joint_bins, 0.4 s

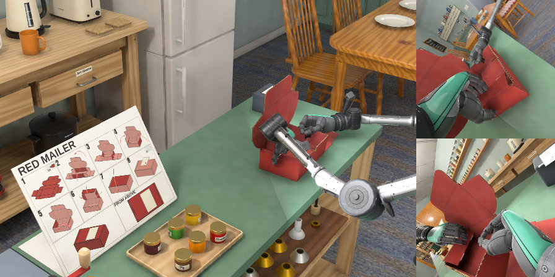R joints 37 34 -35 71 138 -38 -11, 610 -103 885, -1 100 -7, 100 1 2, 0, tips 19 39 123, 17 52 124, 7 43 69, -10 41 62, -21 40 56. L joints 59 20 -35 69 77 -75 -72, 617 68 880, 24 -14 -96, 1 99 -15, 46, tips 16 -16 125, 20 -77 125, 4 -78 125, -12 -78 121, -28 -80 109. Torso joints 233. Base. Camera 7 1441 1805, 47 -73 -50, -84 -55 1

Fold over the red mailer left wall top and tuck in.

128 128 128 128 128 128 128 0 129 130 128 128 126 127 128 129 127 128 129 126 128 128 127 133 126 118 129 113 127 139 122 127 128 127 129 127 128 128 128 128 128 128 128 128 128 128 128 128 128 128
